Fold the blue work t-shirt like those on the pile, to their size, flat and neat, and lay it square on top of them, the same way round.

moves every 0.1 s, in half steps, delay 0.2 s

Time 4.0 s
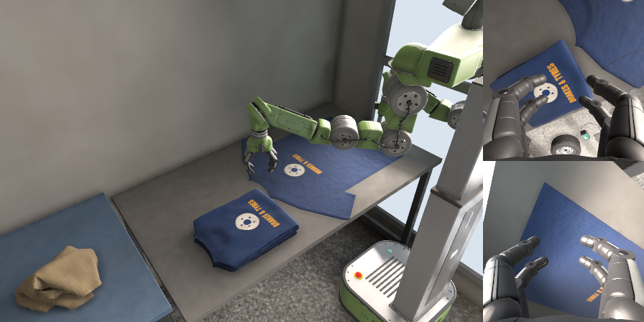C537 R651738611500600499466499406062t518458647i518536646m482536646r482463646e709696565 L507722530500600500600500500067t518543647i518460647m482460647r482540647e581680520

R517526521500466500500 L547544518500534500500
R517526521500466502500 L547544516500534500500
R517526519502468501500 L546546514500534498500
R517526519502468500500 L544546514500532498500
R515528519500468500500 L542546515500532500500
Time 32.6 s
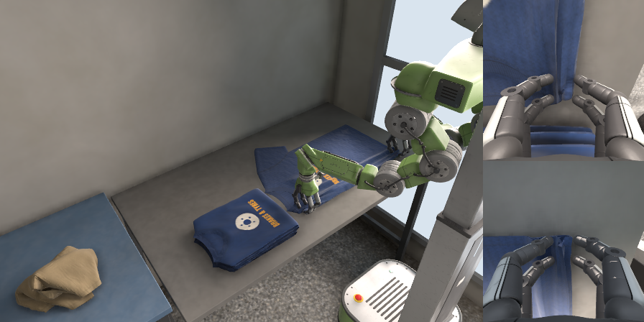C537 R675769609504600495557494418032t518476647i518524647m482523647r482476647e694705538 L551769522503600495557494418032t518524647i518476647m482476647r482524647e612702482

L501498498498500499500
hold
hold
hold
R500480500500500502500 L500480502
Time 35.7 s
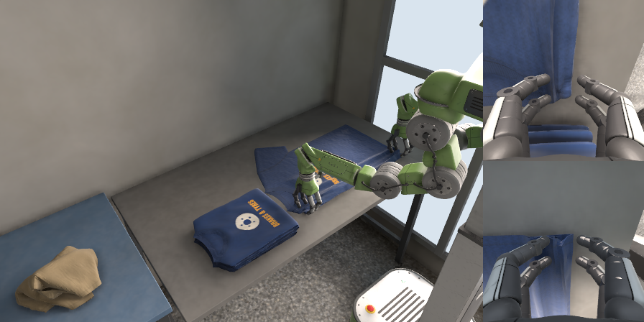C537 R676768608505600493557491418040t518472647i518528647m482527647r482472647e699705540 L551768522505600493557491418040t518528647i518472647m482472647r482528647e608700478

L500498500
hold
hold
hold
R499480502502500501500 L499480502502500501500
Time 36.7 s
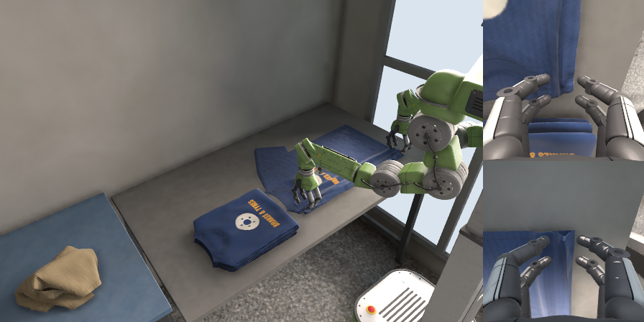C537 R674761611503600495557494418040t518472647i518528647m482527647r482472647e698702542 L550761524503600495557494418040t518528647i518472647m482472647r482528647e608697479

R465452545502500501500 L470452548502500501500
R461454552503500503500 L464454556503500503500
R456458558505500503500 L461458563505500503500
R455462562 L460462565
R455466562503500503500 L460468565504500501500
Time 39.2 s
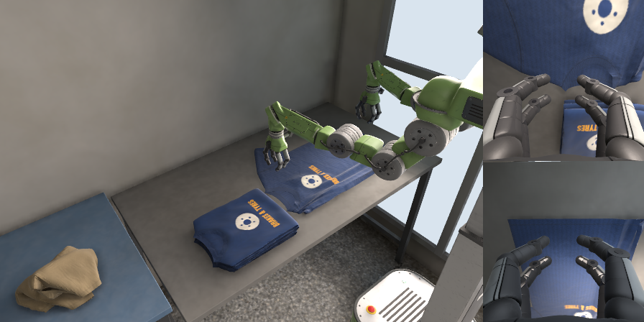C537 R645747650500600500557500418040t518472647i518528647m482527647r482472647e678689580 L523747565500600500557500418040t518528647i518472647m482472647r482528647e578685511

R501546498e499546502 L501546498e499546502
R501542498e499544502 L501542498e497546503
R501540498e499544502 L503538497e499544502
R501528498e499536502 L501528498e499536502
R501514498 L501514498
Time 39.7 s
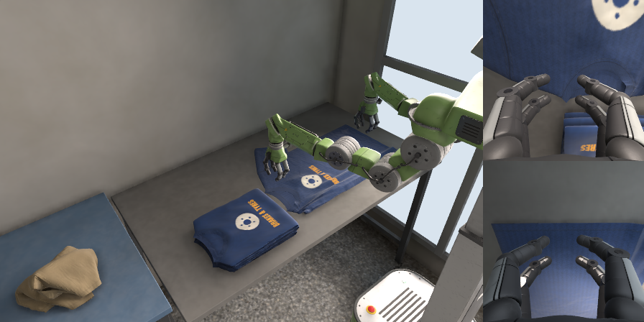C537 R645760650500600500557500418040t518472647i518528647m482527647r482472647e678702580 L523761565500600500557500418040t518528647i518472647m482472647r482528647e578698511

hold
hold
hold
hold
R495500512 L494500510
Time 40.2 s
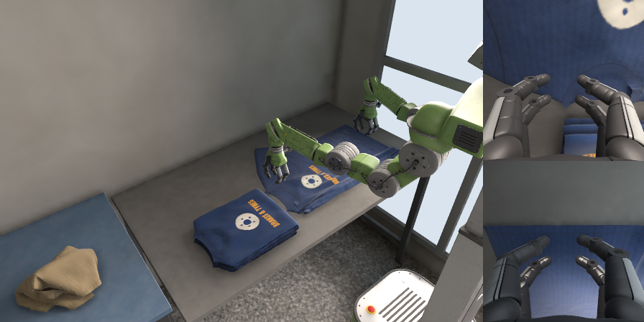C537 R645763650500600500557500418040t518472647i518528647m482527647r482472647e678704580 L523763565500600500557500418040t518528647i518472647m482472647r482528647e578700510

R489500523 L485500522
R483502533502500500500 L478502530
R481506533 L478508530
R482508529 L480510527
R485512522 L485512522
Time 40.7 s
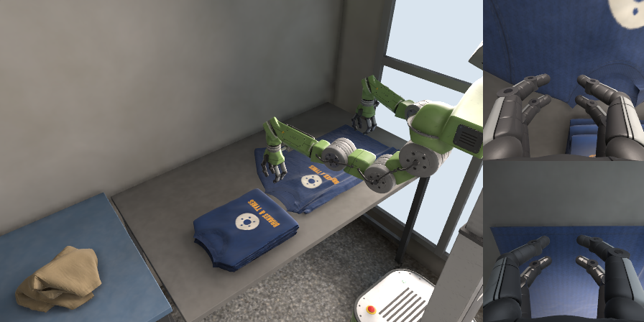C537 R642764655500600500557500418040t518472647i518528647m482527647r482472647e675699586 L519764570500600499557499418040t518528647i518472647m482472647r482528647e573695516

R491518514 L490516517
R494522510 L494522510
R497522503e495488512 L499522502e492510510
R500520498e495492505 L502520500e497516503
R503516495 L503516497
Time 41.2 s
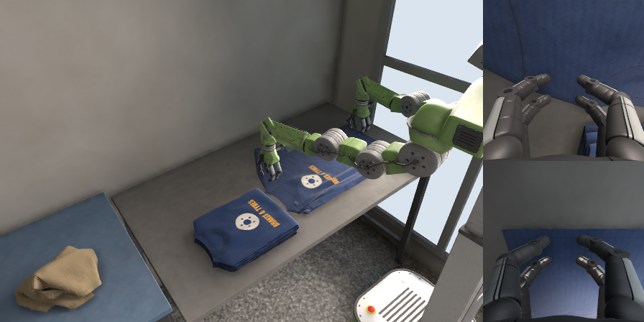C537 R639769661500600500557500418040t518472647i518528647m482527647r482472647e672694592 L515769575500600499557499418040t518528647i518472647m482472647r482528647e569692521

R503508497 L503508497
R503504495 L505506495
R503504495 L505504495
L505506495
hold
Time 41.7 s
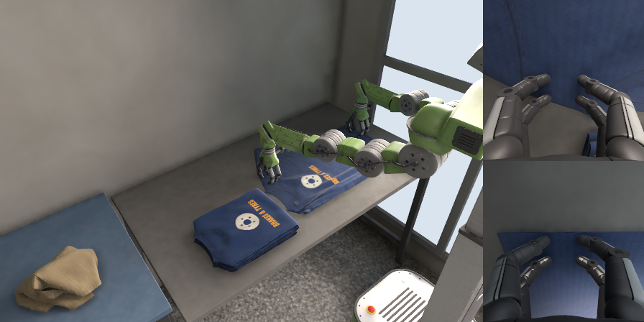C537 R638772661500600500557500418040t518472647i518528647m482527647r482472647e672694592 L515772575500600500557500418040t518528647i518472647m482472647r482528647e569693521

hold
R503504495t500503499i500497499m500497499r500504499 Lt500498499i500504499m500504499r500497499
R504504493t500509498i500488497m500488497r500512497 L506504492t500491498i500513497m500513497r500487497
Rt500515496i500480494m500480494r500521494 Lt500485495i500521493m500522493r500479493
R504502493t500517495i500477492m500476492r500524492 L506504492t500483495i500523492m500523492r500477492
R504500493t500514495i500481493m500481493r500519493 L506500492t500487496i500518494m500518494r500482494
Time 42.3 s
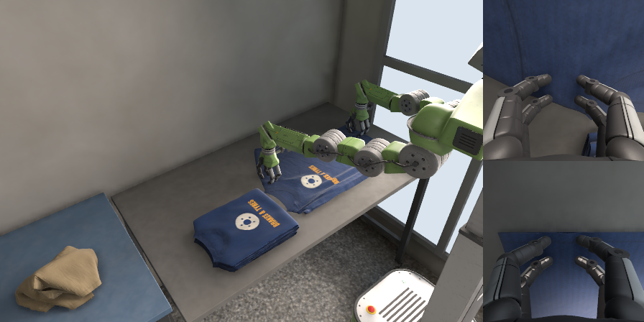C537 R639772661500600500557500418027t518478645i518521645m482521645r482479645e672694592 L515772575500600500557500418026t518522645i518480645m482480645r482520645e569694521

R504498493t500509497i500488497m500488496r500511496 Lt500491498
R506498492t500505500i500496501m500492499r500508499e501508496 L506496492t500494499i500507499m500510497r500490497
R504498493t500505499i500495500m500492498r500508498e501508496 L504498493t500494499r500490497
R504498493t500507498i500494499m500491497r500510497e499504496 L504500493m500510497
R504500493e500502498 L504500493t500492498i500509497m500512496r500488496
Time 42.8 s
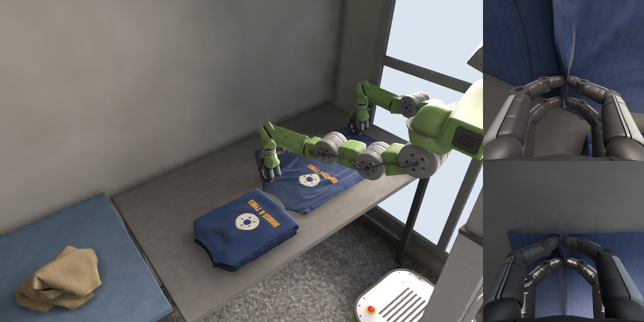C537 R639773660500600501557501418001t518489644i518506642m482508643r482491643e672697591 L516773574500600500557500418001t518510643i518494641m482492642r482509642e570695520

R504500493e500502500 L506500492t500490496i500511495m500514494r500486494
R504500493t500510497i500491497m500487495r500513495 L506500492t500489496i500513495m500516493r500484493
R504500493t500512495i500487494m500484493r500516493 Lt500489495i500515494m500517492r500483492
R504500493t500513494i500486493m500482492r500517492 L504500493t500488495m500518492
R504500493t500514494i500485493r500518491 Li500516493r500482492
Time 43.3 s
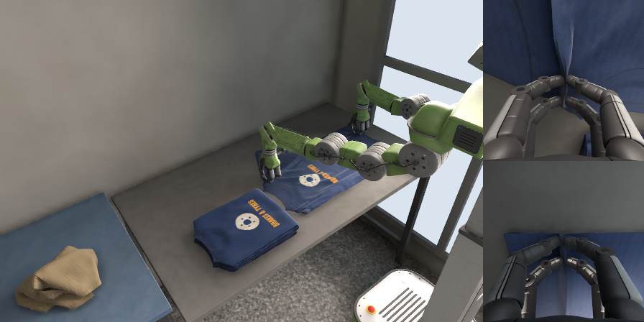C537 R639772660500600501557501418000t518490645i518506643m482508644r482492644e673698590 L516773574500600500557500418000t518509644i518493643m482492644r482508643e571696519

R504500493m500482491 L506502492t500487494m500518491
R504500493r500519491 Li500516492m500519491r500481491
Rm500481491 L506502492
R503500493i500484493
hold
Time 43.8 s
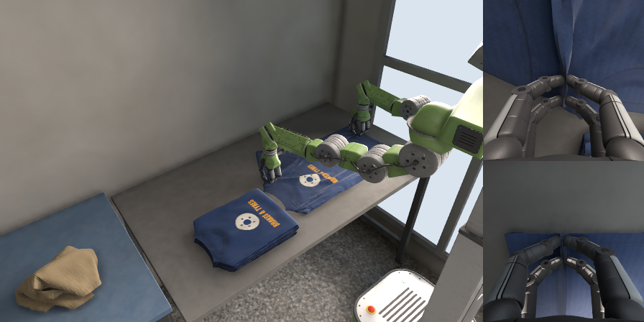C537 R640772659500600501557501418000t518491645i518506643m482508644r482492644e673699589 L517772573500600500557500418000t518510645i518494643m482492644r482508644e571697519

Rt500514493i500484492r500520490
Ri500484492 Lm500519490
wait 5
R504492493 L504492493
R506482490 L506482490
R510474489 L509474486
R513468487 L510470483
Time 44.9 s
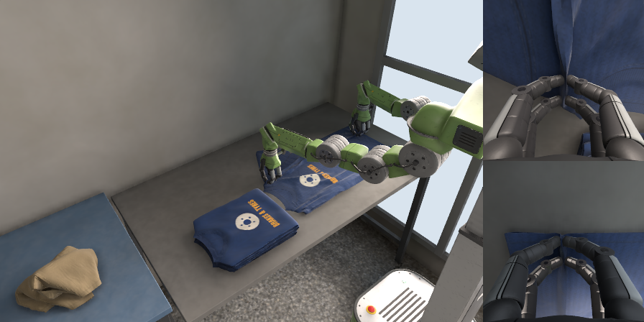C537 R640772658500600500557500418000t518490645i518506643m482508644r482492644e674700588 L517772572500600500557500418000t518510645i518494643m482492644r482508644e572698518

R516468480 L511468479e509516486
R517470477 L513470476
R517474477 L516474474
R517476475 L516478474
R517480477 L515480476
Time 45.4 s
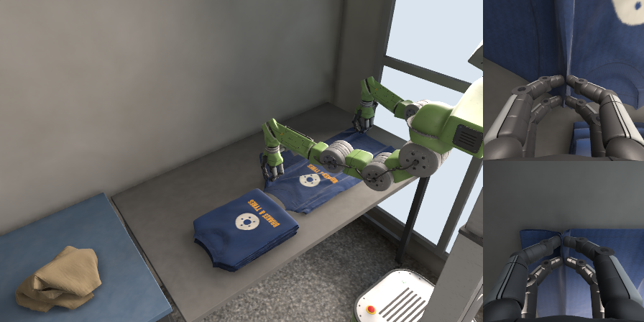C537 R644765654500600501557501418000t518490645i518506643m482508644r482492644e677702583 L520765568500600500557500418000t518510645i518494643m482492644r482508644e576702513

R516486480 L513484478
R511492487 L509490486
R504496493
hold
hold
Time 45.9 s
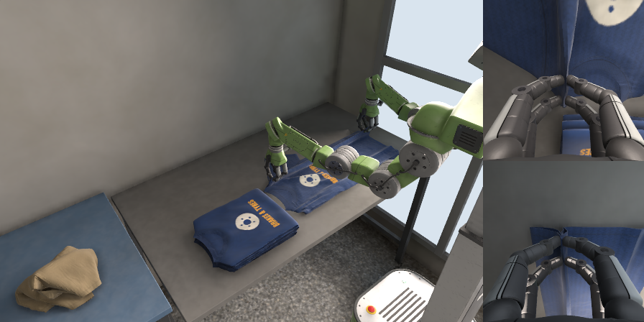C537 R647761650500600501557501418000t518490645i518506643m482508644r482492644e679704579 L523761563500600500557500418000t518510645i518494643m482492644r482508644e578703510

hold
hold
L503498497
hold
R505494495 L503496495
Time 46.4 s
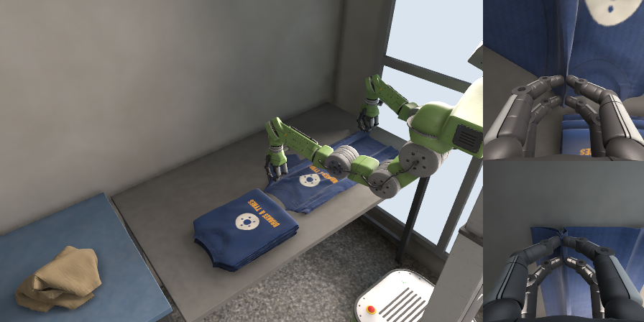C537 R647761650500600500557500418000t518490645i518506643m482508644r482492644e679704579 L523761563500600500557500418000t518510645i518494643m482492644r482508644e578703510

R509486488 L507486488
R516476480 L513476478
R520468473 L520468471
R523464468 L521464466
R525460465 L522460464
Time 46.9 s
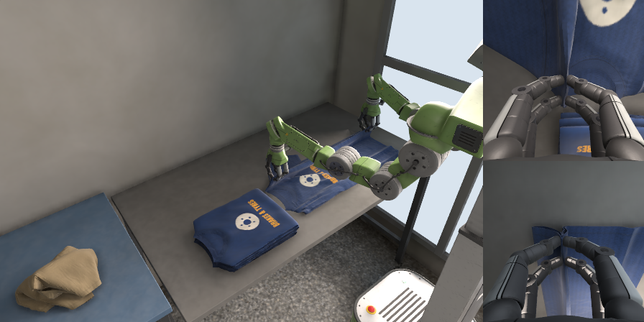C537 R649758648500600501557500418000t518490645i518506643m482508644r482492644e681704576 L524758561500600500557500418000t518510645i518494643m482492644r482508644e581704507

R525460465 L522460464
R525458465 L522458464
R525460465 L522460464
R523462466 L522462464
R522466470 L521466466
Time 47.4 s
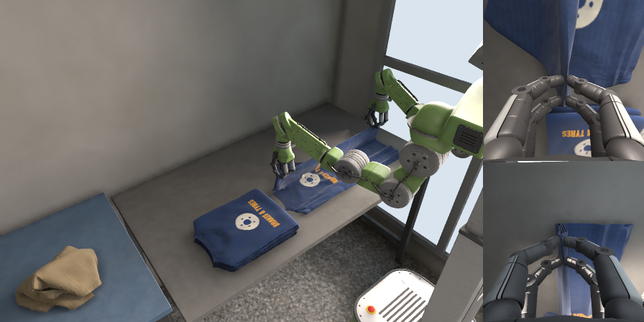C537 R655748639499600501557501418000t518490645i518506643m482508644r482492644e685703569 L530748552499600500557501418000t518510645i518494643m482492644r482508644e587702500

R519470475 L518468473
R516476480 L514476480
L505488488
hold
hold
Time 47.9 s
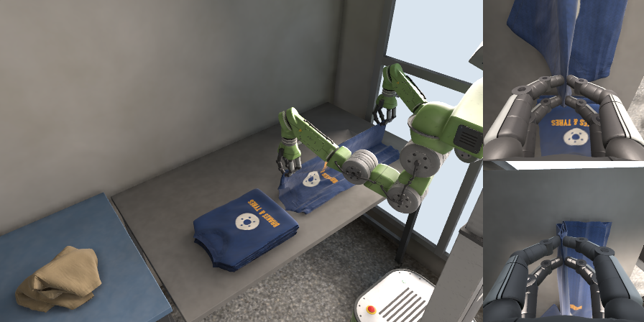C537 R659740633500600501557501418000t518490645i518506643m482508644r482492644e688700564 L534740546500600500557500418000t518510645i518494643m482492644r482508644e590699496

hold
hold
hold
L503500497
Re499496502 Le500496500
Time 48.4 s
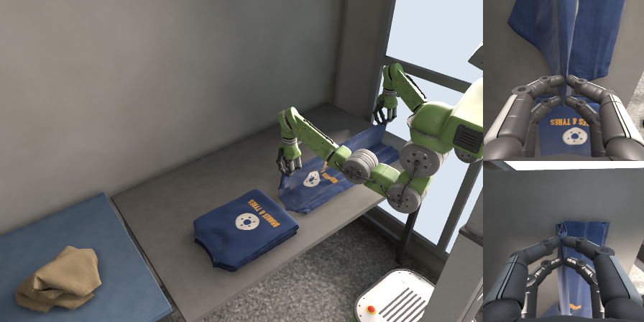C537 R659740633500600500557500418000t518490645i518506643m482508644r482492644e688700564 L534740546500600500557500418000t518510645i518494643m482492644r482508644e590699496

Re500492500 Le500492500
R501500498e500490500 Le500490498
Re500494500 Le500492500
R501500498e500496500 Le500494500
Re499494502
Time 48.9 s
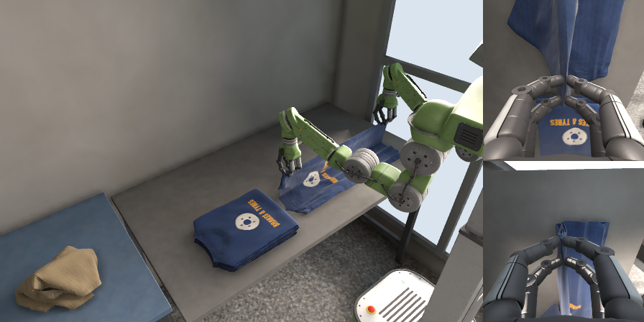C537 R659741633500600500557500418000t518490645i518506643m482508644r482492644e688698564 L534741546500600500557500418000t518510645i518494643m482492644r482508644e590697496

hold
hold
hold
hold
hold
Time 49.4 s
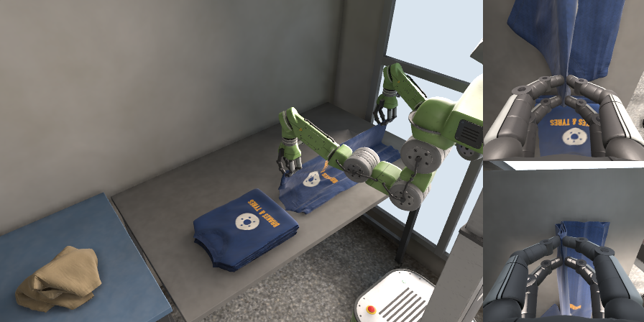C537 R659741633500600500557500418000t518490645i518506643m482508644r482492644e688697563 L534741546500600500557500418000t518510645i518494643m482492644r482508644e591696496

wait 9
R508496490502500501500 L506496490502500501500
R512494481 L512494481
R518492473505500503500 L518492473505500503500
R522492470505500503500 L521492468505500503500
R523492466505500503500 L523492466505500503500
R525492465505500503500 L523492466505500503500
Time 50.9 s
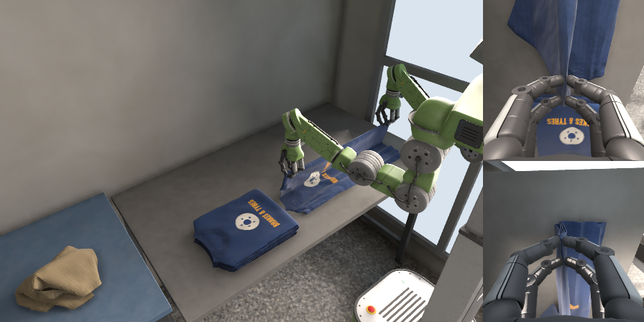C537 R662740629498600503557504418000t518490645i518506643m482508644r482492644e691699558 L538740541498600503557503418000t518510645i518494643m482492644r482508644e595698491

R525492465505500505500 L524492463507500504500
R524492463505500505500e511504479 L524492463507500504500e525544474
R526492463505500505500 L524490462505500503500e521548477
R526492463507500503500 L522492464505500503500e521536477
R523492466505500503500 L523494466505500503500e525520476
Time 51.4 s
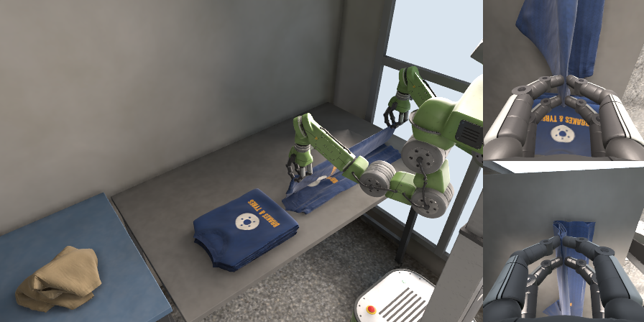C537 R668737620494599508557510418000t518490645i518506643m482508644r482492644e697703547 L544737533494599509557511418000t518510645i518494643m482492644r482508644e603706483

R522494470505500503500 L521494468505500503500e523516476
R518496473503500503500 L518494473
R515496478502500501500 L513494478502500501500
R509494488 L509496486
R505498495
